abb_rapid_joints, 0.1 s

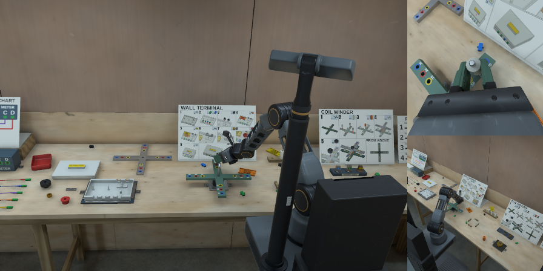R joints -14 40 105 -57 -29 -144, 608 217 97, 59 57 -57, 69 -72 0, 24. Torso joints 499. Base. Camera -862 573 978, 88 -16 -45, -17 -99 4
MoveAbsJ [-14.2,39.9,105.4,-57.0,-28.7,-144.4], vmax, fine, tool0;
g_MoveTo 24.0;
Set_torso [498.7];
Set_base [0.0,0.0,0.0];

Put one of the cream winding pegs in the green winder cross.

MoveAbsJ [-14.2,41.1,105.1,-55.4,-29.3,-146.3], vmax, fine, tool0;
g_MoveTo 14.0;
